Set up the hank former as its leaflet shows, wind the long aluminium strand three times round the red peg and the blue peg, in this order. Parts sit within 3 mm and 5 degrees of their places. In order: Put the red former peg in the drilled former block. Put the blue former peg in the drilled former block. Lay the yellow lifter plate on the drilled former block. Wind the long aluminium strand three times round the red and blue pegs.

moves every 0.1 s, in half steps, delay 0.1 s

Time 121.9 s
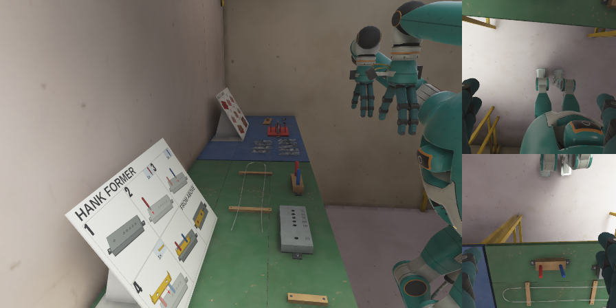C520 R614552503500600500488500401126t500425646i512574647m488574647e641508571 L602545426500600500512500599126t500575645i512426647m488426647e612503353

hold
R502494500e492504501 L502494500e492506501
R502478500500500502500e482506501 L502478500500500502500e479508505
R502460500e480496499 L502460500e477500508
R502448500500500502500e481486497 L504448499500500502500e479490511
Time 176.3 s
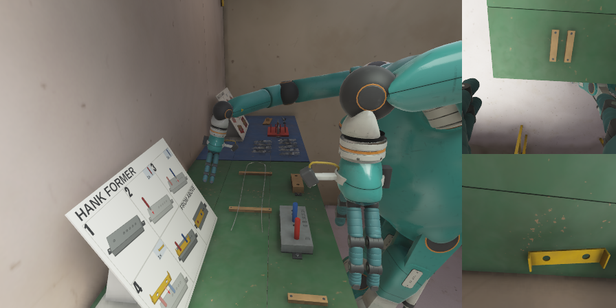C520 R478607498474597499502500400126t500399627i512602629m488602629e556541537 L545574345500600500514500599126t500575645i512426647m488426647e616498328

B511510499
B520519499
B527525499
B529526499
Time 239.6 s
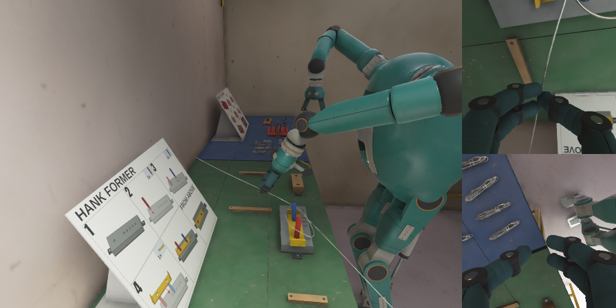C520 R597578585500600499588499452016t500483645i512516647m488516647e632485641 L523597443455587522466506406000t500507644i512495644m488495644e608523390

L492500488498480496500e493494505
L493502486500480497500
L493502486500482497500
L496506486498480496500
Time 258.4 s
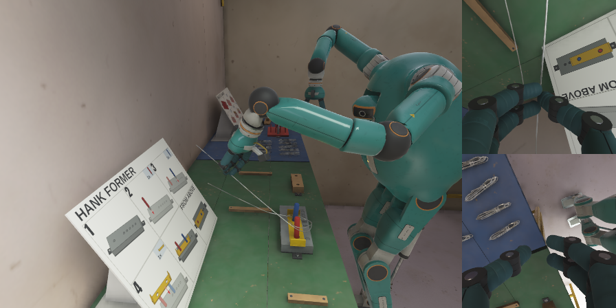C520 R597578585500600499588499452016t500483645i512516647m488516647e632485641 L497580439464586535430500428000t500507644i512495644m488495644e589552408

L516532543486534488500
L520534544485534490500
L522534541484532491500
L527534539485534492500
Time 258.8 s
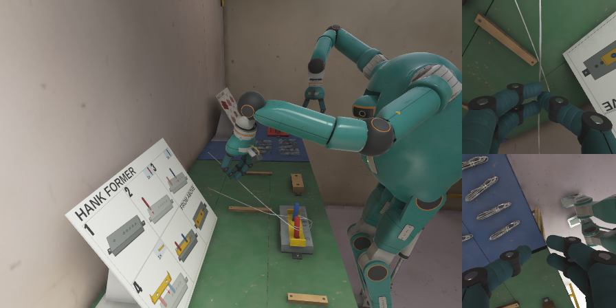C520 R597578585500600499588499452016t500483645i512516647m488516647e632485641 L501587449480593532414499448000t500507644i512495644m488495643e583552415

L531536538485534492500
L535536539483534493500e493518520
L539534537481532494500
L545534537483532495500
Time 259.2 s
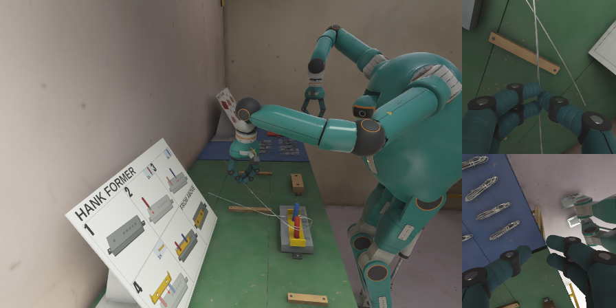C520 R597578585500600499588499452016t500483645i512516647m488516647e632485641 L509596459494597522403499475000t500507644i512494644m488496643e581555420

L559536539486534498500
L576538540489534498500
L589536535491530498500
L594532529493526499500
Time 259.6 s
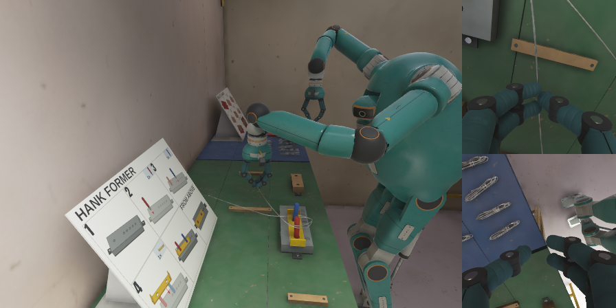C520 R597578585500600499588499452016t500483645i512516647m488516647e632485641 L521603466499599513400499497000t500507644i512494644m488496643e584559419

L598526519497526500500
L601522509501530498500
L605518496505530497500
L596512488505528497500e554510454
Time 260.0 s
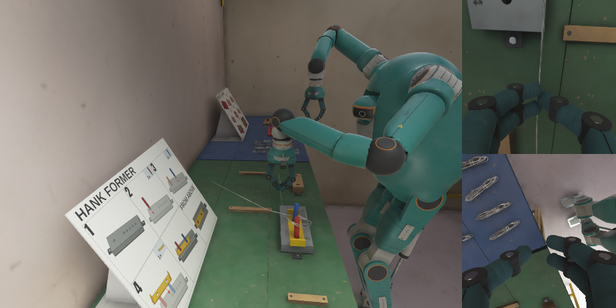C520 R597578585500600499588499452016t500483645i512516647m488516647e632485641 L542609471501600510402499518000t500507644i512495644m488496643e592564411

L559506491503518497500
L520502499
hold
hold
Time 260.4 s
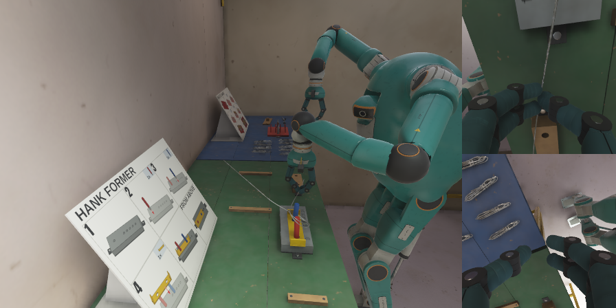C520 R597578585500600499588499452016t500483645i512516647m488516647e632485641 L556611469503599511405499531000t500507644i512496643m488496643e600565404

hold
hold
hold
hold
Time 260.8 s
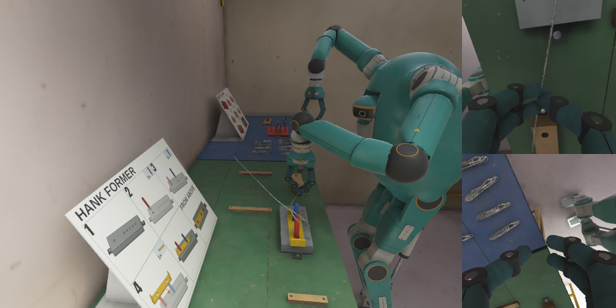C520 R597578585500600499588499452016t500483645i512516647m488516647e632485641 L556611469504599512405500531000t500507644i512496643m488496643e600565404

hold
hold
hold
L480502504500492500500
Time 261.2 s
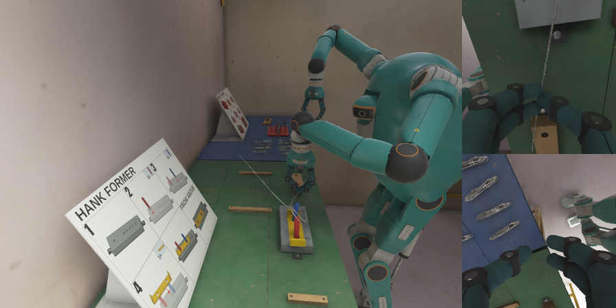C520 R597578585500600499588499452016t500483645i512516647m488516647e632485641 L556611469504599512405500531000t500507644i512496643m488496643e600565404

L460504510499482502500
L444506509499474502500
L434508509499468502500
L429508505499466502500
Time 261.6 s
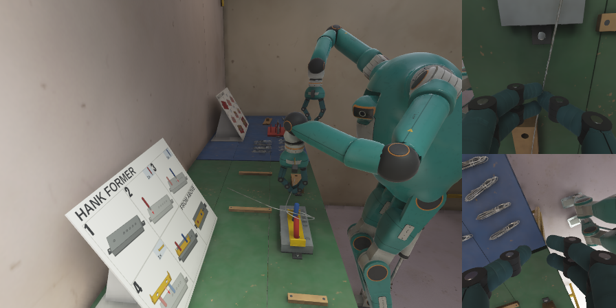C520 R597578585500600499588499452016t500483645i512516647m488516647e632485641 L548612471502599512402500519000t500507644i512496643m488496643e596566408

L425508501499464502500
L425508495496462502500
L426506491496464502500
L428506485499466502500
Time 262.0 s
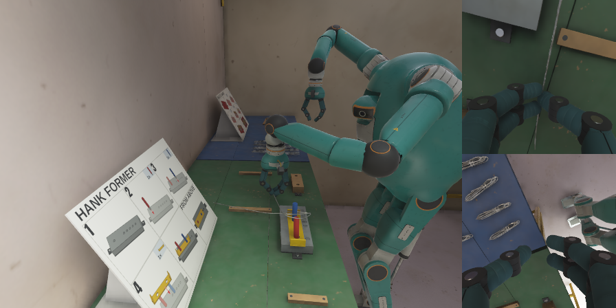C520 R597578585500600499588499452016t500483645i512516647m488516647e632485641 L532614471499599510400500492000t500507644i512495643m488496643e589566417

L434506482499468502500
L444506482499472502500
L455504484499476502500
L477502490499486502500
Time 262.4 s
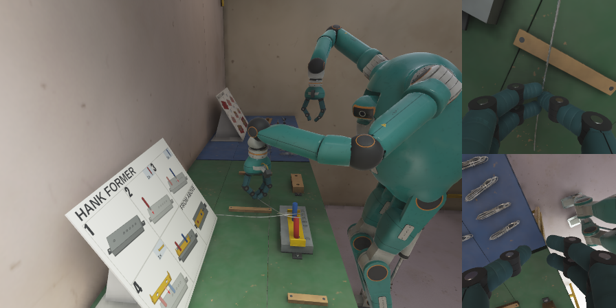C520 R597578585500600499588499452016t500483645i512516647m488516647e632485641 L516615467497600509406500466000t500507644i512495643m488496643e582564425

L493500496
hold
hold
L503480500504500501500
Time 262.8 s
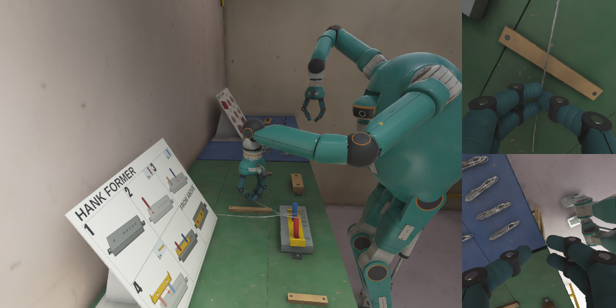C520 R597578585500600499588499452016t500483645i512516647m488516647e632485641 L514615466496600508407499463000t500507644i512495643m488496643e582563425

L505458497510500504500
L507442492516498506500
L509436487517496505500e516494466
L512434481519496506500
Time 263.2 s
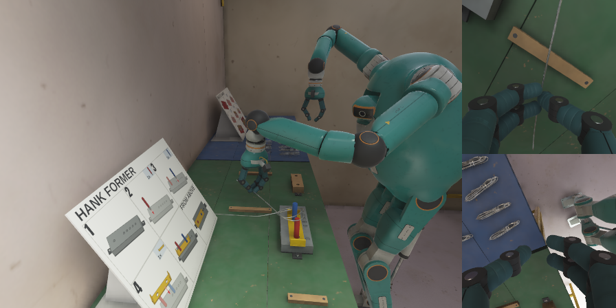C520 R597578585500600499588499452016t500483645i512516647m488516647e632485641 L515605465492598516408499462000t500507644i512495643m488496643e584562420

L513440477520496507500
L512448471519498506500
L514466472514500505500
L509484481
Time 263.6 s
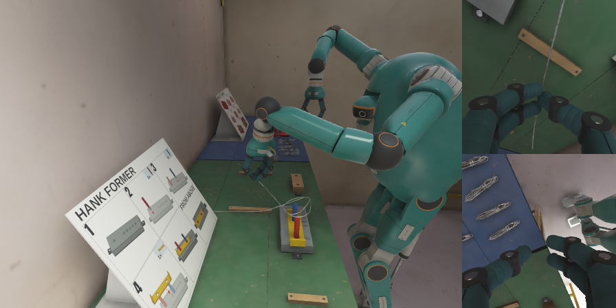C520 R597578585500600499588499452016t500483645i512516647m488516647e632485641 L518593460487595530409500460000t500507644i512496643m488496643e589560412

L502502494
L496516505497500497500
L494524513493500496500
L491528516490500496500
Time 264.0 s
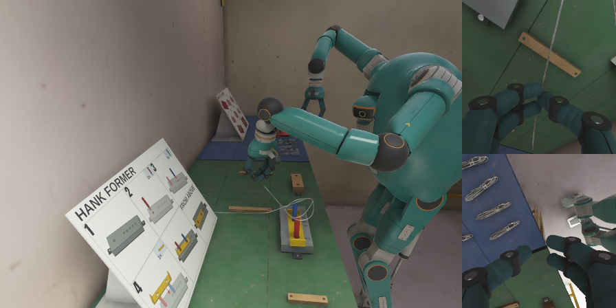C520 R597578585500600499588499452016t500483645i512516647m488516647e632485641 L518594459488595530408501460000t500507644i512496643m488496643e591560410

L490528518488500495500
L492516512491500498500
L499506504
hold
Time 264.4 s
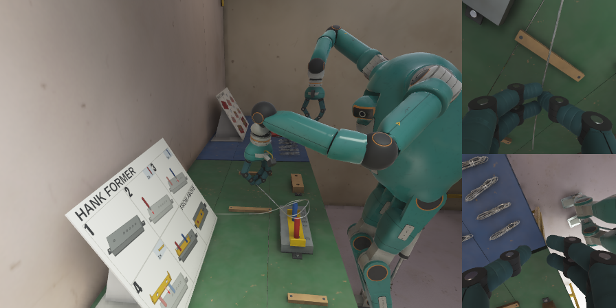C520 R597578585500600499588499452016t500483645i512516647m488516647e632485641 L517599462490597524408500460000t500507644i512496643m488496643e587561414

hold
hold
hold
L498484496509496505500
L496468489518492510500
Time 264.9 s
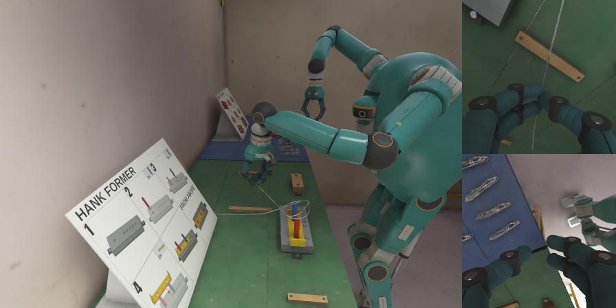C520 R597578585500600499588499452016t500483645i512516647m488516647e632485641 L517599462490597524408500460000t500507644i512496643m488496643e588561414

L499462483521490513500
L499464480522488514500
L499464480523488513500
L497466479520488510500
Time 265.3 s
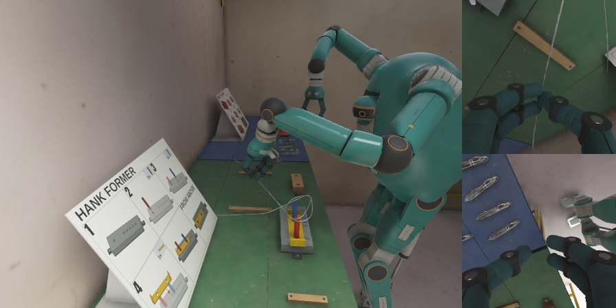C520 R597578585500600499588499452016t500483645i512516647m488516647e632485641 L516591459479591536412498453000t500507644i512496643m488496643e594561408

L489480479519486503500
L477496480518486495500
L472504478518484489500
L473506476516484488500
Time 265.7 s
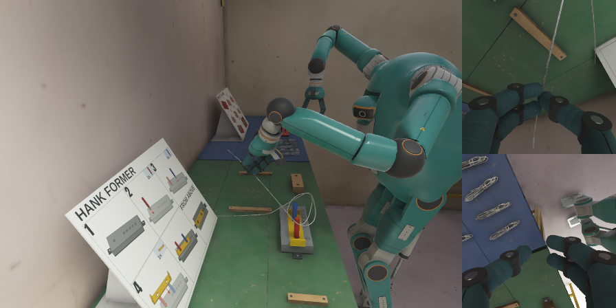C520 R597578585500600499588499452016t500483645i512516647m488516647e632485641 L514586454472584547417504444000t500507644i512496643m488496643e597562405

L474506478515484489500
L476510476515484489500
L477512475515484489500
L480512477515484489500
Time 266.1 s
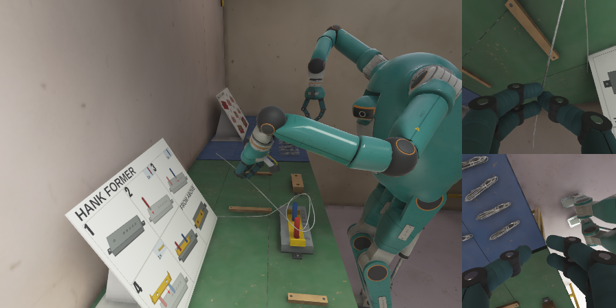C520 R597578585500600499588499452016t500483645i512516647m488516647e632485641 L508588449474580554425519436000t500507644i512496643m488496643e594562407

L488508487
hold
hold
L500500500
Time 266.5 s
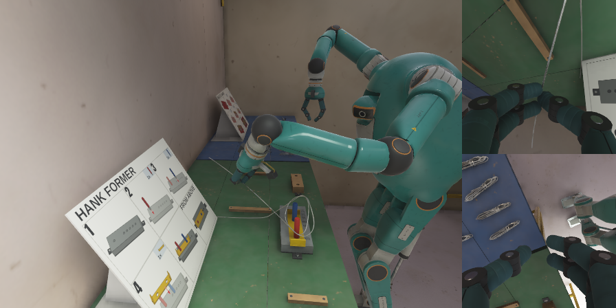C520 R597578585500600499588499452016t500483645i512516647m488516647e632485641 L505589446474577558431527433000t500507644i512496643m488496643e593562409

L500502503498500499500
L504512520493504496500
L510522538486508495500e488508519
L511526545481510494500
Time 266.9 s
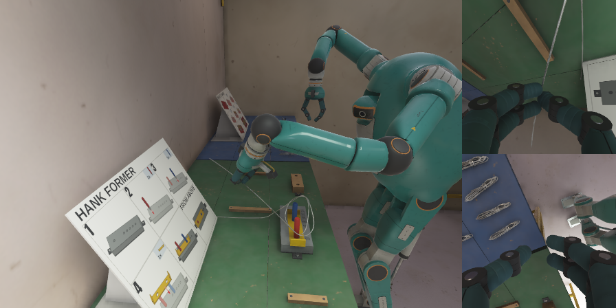C520 R597578585500600499588499452016t500483645i512516647m488516647e632485641 L505590448475579556431526433000t500507644i512496643m488496643e592562409

L513528543481512494500
L514534542481512494500
L511532539483508495500
L503532524481502497500
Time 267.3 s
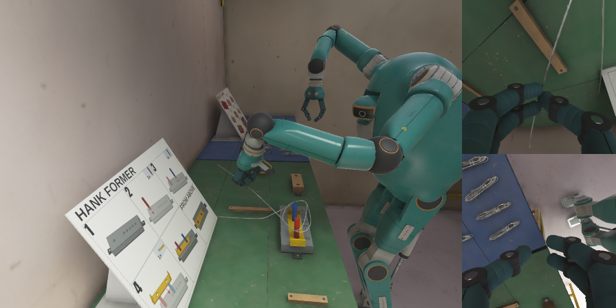C520 R597578585500600499588499452016t500483645i512516647m488516647e632485641 L508597457483587546426520436000t500507644i512496643m488495643e589563414

L493530508479494497500
L489530501479490497500
L489530498479490497500
L490528496480490498500
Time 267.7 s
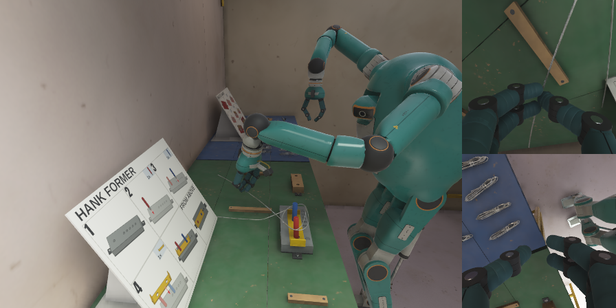C520 R597578585500600499588499452016t500483645i512516647m488516647e632485641 L508604460484594532428511431000t500507644i512496643m488495643e587563418

L488528495479490500500
L488528495479490500500
L491524495480492501500
L506514502490502502500
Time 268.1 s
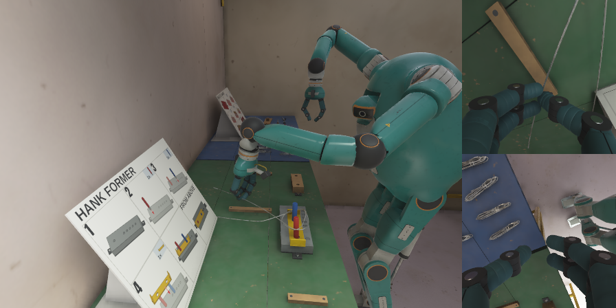C520 R597578585500600499588499452016t500483645i512516647m488516647e632485641 L505611458484597515434501425000t500507644i512496643m488495643e584563422

L518504513503514503500
L526502515509518502500
L526502515509518502500
L526500515509518502500
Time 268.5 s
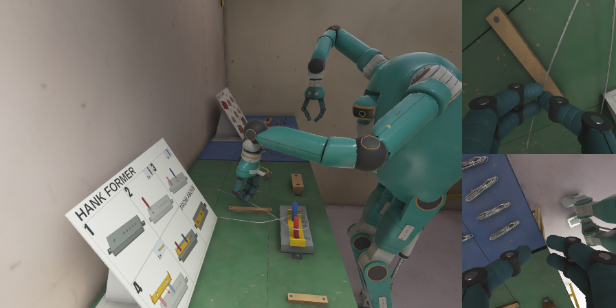C520 R597578585500600499588499452016t500483645i512516647m488516647e632485641 L508613460483597515429498430000t500507644i512496643m488495643e586565420

L525498514509516502500
L517500507504510501500
L506500502
hold
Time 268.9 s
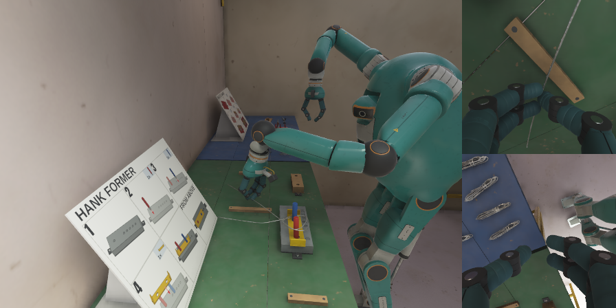C520 R597578585500600499588499452016t500483645i512516647m488516647e632485641 L513612463483596522421500438000t500507644i512496643m488495643e589566416

hold
L495498488503510500500
L493496478506522502500
L502494486505526504500
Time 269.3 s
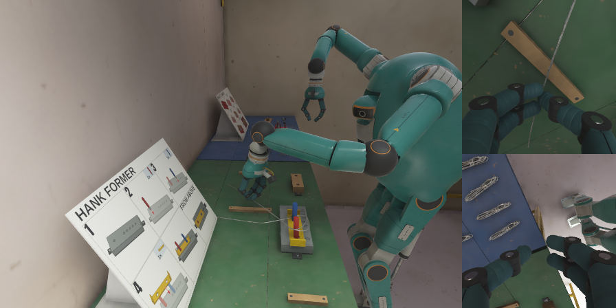C520 R597578585500600499588499452016t500483645i512516647m488516647e632485641 L513612461484596524418501443000t500507644i512496643m488495643e589566416

L517494502506528502500
L525492508507528504500
L526492510507528504500
L525494508509528502500e512510492
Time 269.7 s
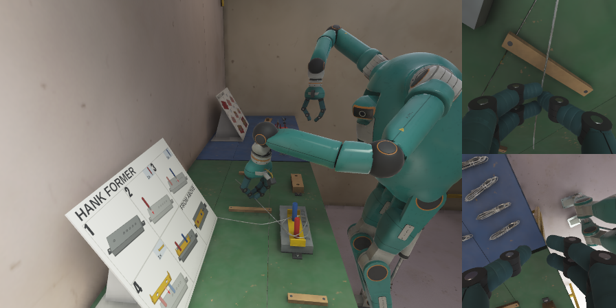C520 R597578585500600499588499452016t500483645i512516647m488516647e632485641 L516611462487594531408500461000t500507644i512495643m488496643e591566413

L525492508509528502500
L529494509509528502500
L533492508507528501500
L537492506508528499500
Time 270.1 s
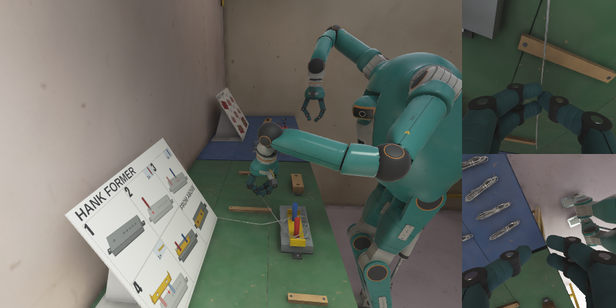C520 R597578585500600499588499452016t500483645i512516647m488516647e632485641 L523609464493592539402500482000t500507644i512495644m488496643e594567411

L540492506508528499500
L546492506507526498500
L554490502506526500500
L558490498506522500500
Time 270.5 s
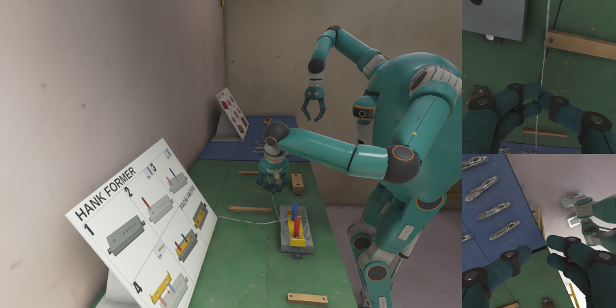C520 R597578585500600499588499452016t500483645i512516647m488516647e632485641 L532607466502590545400501502000t500507644i512495644m488496643e598567408

L561492495507520498500
L559494491507520498500
L553496488504518498500
L532498491501510498500
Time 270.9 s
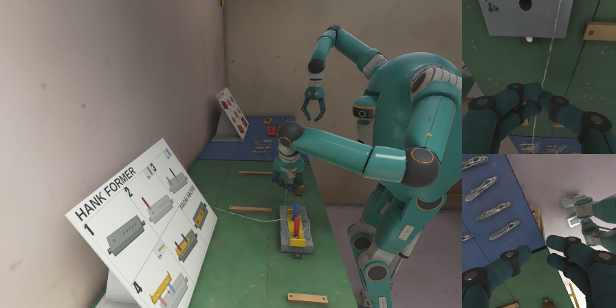C520 R597578585500600499588499452016t500483645i512516647m488516647e632485641 L546605464508588548402500518000t500507644i512496643m488496643e605567401

L511498496501504498500
hold
L498500499
hold
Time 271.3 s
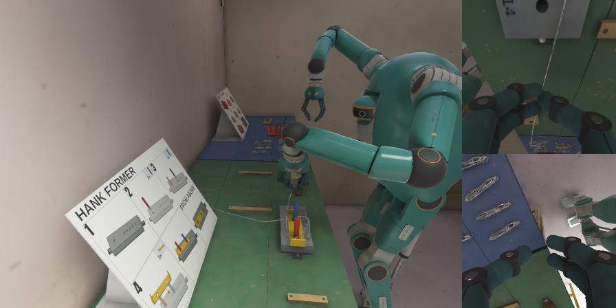C520 R597578585500600499588499452016t500483645i512516647m488516647e632485641 L548605463511587548402500521000t500507644i512496643m488496643e607566400

hold
hold
hold
L526498486506514500500e516504490
L550496470510528498500e531500480
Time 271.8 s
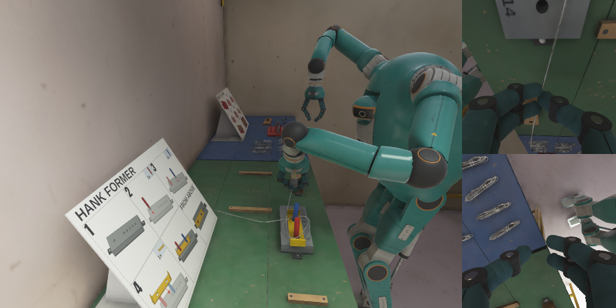C520 R597578585500600499588499452016t500483645i512516647m488516647e632485641 L549605463511587548403500522000t500507644i512496643m488496643e607566400

L552496465508532497500e528494480
L541496469507534498500
L532500472504534498500
L525500474503534497500e492480493
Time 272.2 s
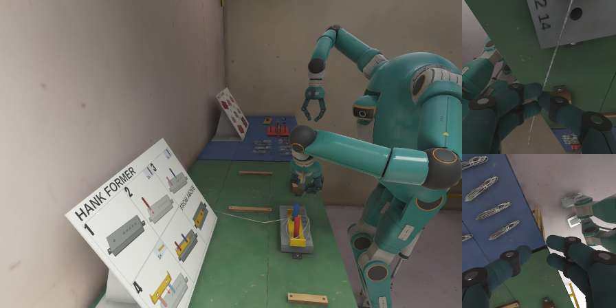C520 R597578585500600499588499452016t500483645i512516647m488516647e632485641 L560604456524584549411499546000t500507644i512496643m488496643e612566396

L520498475500536497500e485468492
L515498476501536498500e484464494
L515498476501536498500e484466494
L514498478501534498500e484468497
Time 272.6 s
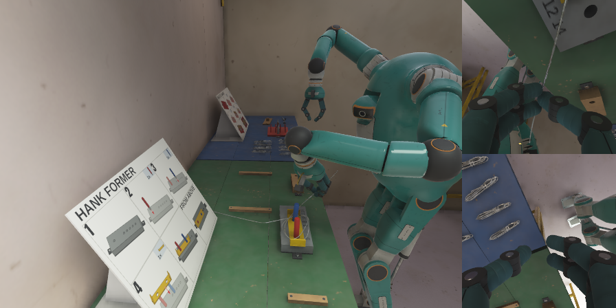C520 R597578585500600499588500452016t500483645i512516647m488516647e632485641 L565604451538583541426500568000t500507644i512496643m488496643e610560394

L513500477501534498500e483470498
L510498477500534500500e483470501
L511502478500534497500e482474503
L508498475501536498500e482472503
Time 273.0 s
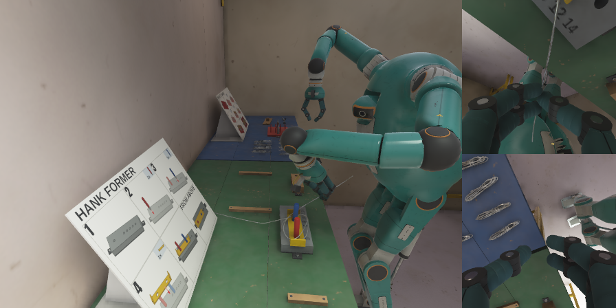C520 R597578585500600499588499452016t500483645i512516647m488516647e632485641 L568604446548583530447500585000t500507644i512496643m488496643e607553394

L507500477501536498500e483476504
L506498476500534500500e483476504
L504500474500534500500e486476504
L504500474500536497500e485478505
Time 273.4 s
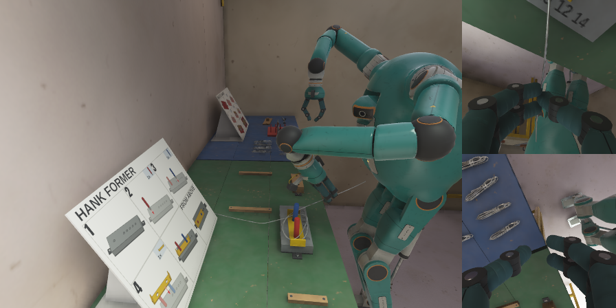C520 R597578585500600499588499452016t500483645i512516647m488516647e632485641 L570604440555582517471500596000t500507644i512495644m488496643e603547394

L503498473500534497500e485476505
L501502474500534500500e488478505
L498500475500536500500e486478507
L499500477500532497500e486480507
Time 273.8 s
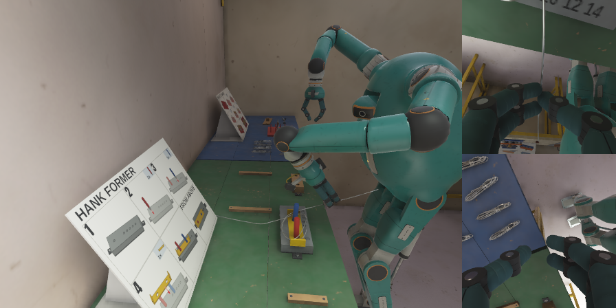C520 R597578585500600499588500452016t500483645i512516647m488516647e632485641 L570604434558582502497500600000t500507644i512495644m488496643e600543395

L499502486500520497500
hold
hold
L500500500
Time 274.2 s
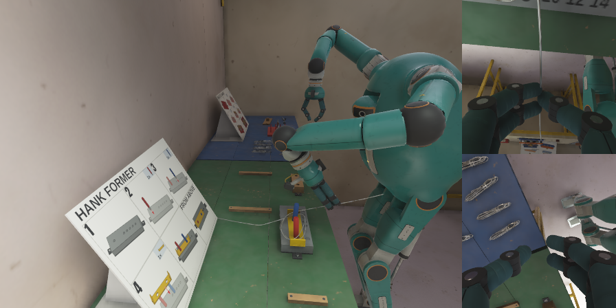C520 R597578585500600499588499452016t500483645i512516647m488516647e632485641 L570604431559581494510500600000t500507644i512495644m488496643e598540396

hold
L498500499499502502500
L498500490499514502500e496490502
L497500479500528500500e493480502
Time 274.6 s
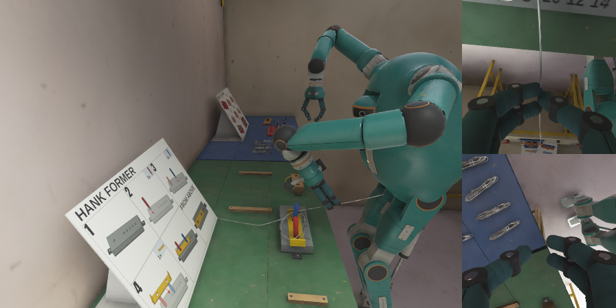C520 R597578585500600499588499452016t500483645i512516647m488516647e632485641 L570604431558581493512500599000t500507644i512495644m488496643e598540396

L496500478500534500500e492478503
L496502478500534500500e490478505
L496500478501534498500e492478506
L494500479500534497500e493480505
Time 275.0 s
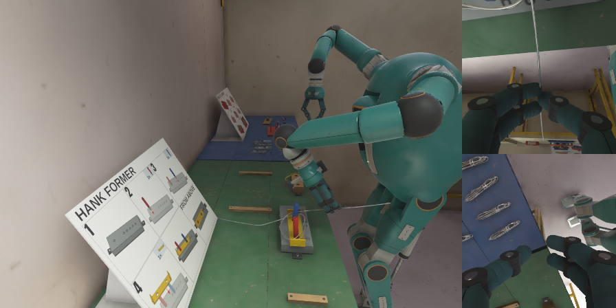C520 R597578585500600499588499452016t500483645i512516647m488516647e632485641 L569604425554581479536500593000t500507644i512495644m488496643e597535397

L493498481500536500500e495486503
L493500481500536500500
L493498481500534500500
L492500482498534499500
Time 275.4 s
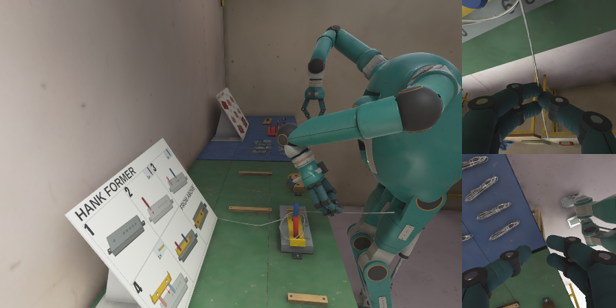C520 R597578585500600499588499452016t500483645i512516647m488516647e632485641 L568604421547581465559500580000t500507644i512495644m488496643e596532397

L492500482498536499500
L490500484500536500500
L490500484500534500500
L490500484498534499500
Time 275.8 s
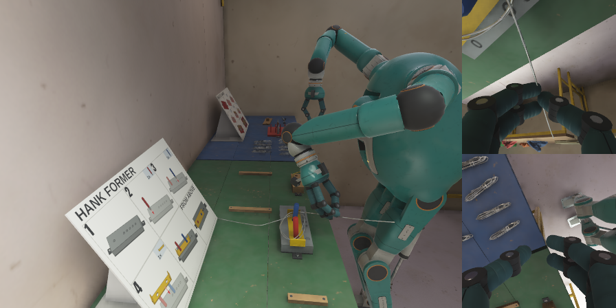C520 R597578585500600499588499452016t500483645i512516647m488516647e632485641 L565604416536581453579500562000t500507644i512494644m488496643e596531397

L488500484498534499500
L488500484500534500500
L488500484500534500500
L486500485500534500500
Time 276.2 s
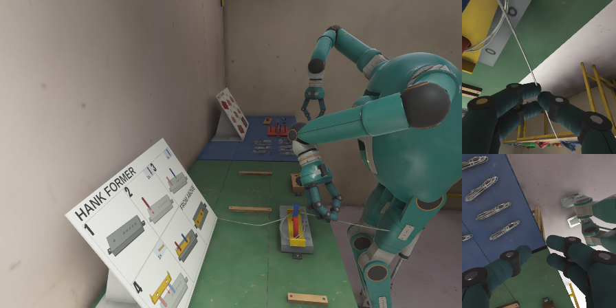C520 R597578585500600499588499452016t500483645i512516647m488516647e632485641 L563604413523580445592500540000t500507644i512494644m488496643e598530396

L486500485498534499500
L485502487498536499500
L485502487500536500500
L486500488500534500500
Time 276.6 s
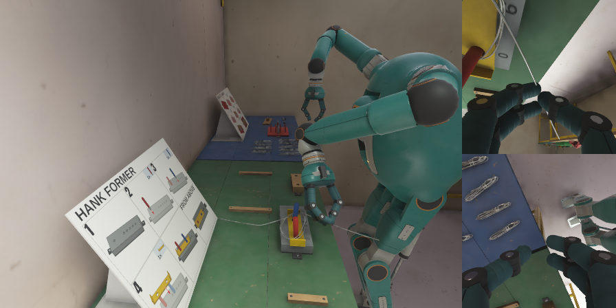C520 R597578585500600499588499452016t500483645i512516647m488516647e632485641 L559604409508580440599500514000t500507644i512494644m488496643e600528394

L484500488500534500500
L482502490500534500500
L482502490500534500500
L482500490500532500500
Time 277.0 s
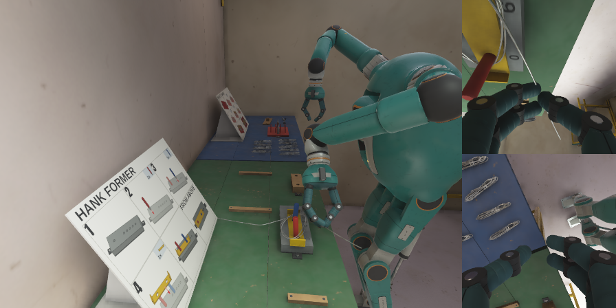C520 R597578585500600499588499452016t500483645i512516647m488516647e632485641 L555604407493579440599500488000t500507644i512494644m488496643e604526392

L490500494500522500500
hold
hold
hold
